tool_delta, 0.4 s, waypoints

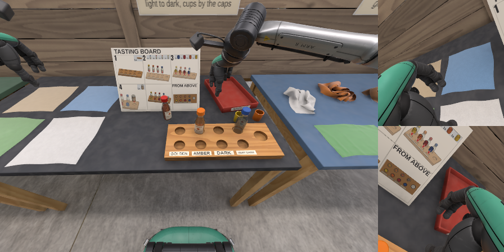R 99 247 424, 0 100 0, -6 0 100, 50, tips 15 14 124, 23 79 126, 6 80 125, -10 40 66, -22 39 60. L -457 170 368, -8 98 17, 42 18 -89, 56, tips 15 -11 124, 24 -82 125, 6 -82 125, -10 -41 66, -21 -39 60. Base. Head 0 38. Camera 447, 0 73 68, 100 0 0

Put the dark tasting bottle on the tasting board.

R650547509499500493499t500500500i500500500m500500500r500500500l500500500 L500500500500500500499t500500500i500500500m500500500r500500500l500500500 B500500500
